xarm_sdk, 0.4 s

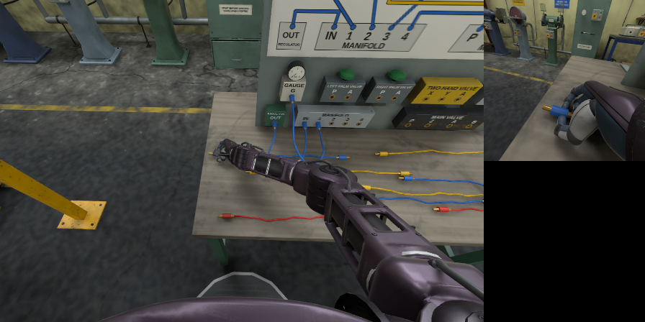R 583 103 801, 6 57 -82, 100 -6 2, 4, tips 14 26 91, 17 48 92, 6 37 55, -8 34 50, -18 33 45. Base. Head 2 56. Camera 122 1 1447, 56 2 -83, 3 -100 0
arm.set_servo_cartesian([583.0, 102.6, 800.7, 178.5, -35.2, 87.2])
arm.set_gripper_position(40)
arm.move_thumb(13.9, 26.1, 90.8)
arm.move_index(16.9, 48.3, 91.8)
arm.move_middle(5.7, 36.8, 54.9)
arm.move_ring(-8.2, 33.6, 50.1)
arm.move_little(-17.7, 33.0, 45.1)
base.move(0.0, 0.0, 0.0)
head.move(1.6, 56.0)

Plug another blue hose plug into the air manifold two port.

arm.set_servo_cartesian([571.9, 105.1, 855.9, 182.3, -38.3, 85.9])
arm.set_gripper_position(0)
arm.move_thumb(16.1, 41.1, 83.8)
arm.move_index(18.2, 34.4, 83.9)
arm.move_middle(5.7, 37.8, 52.9)
arm.move_ring(-8.2, 34.5, 48.1)
arm.move_little(-17.7, 34.0, 43.1)
base.move(0.1, -0.1, 0.0)
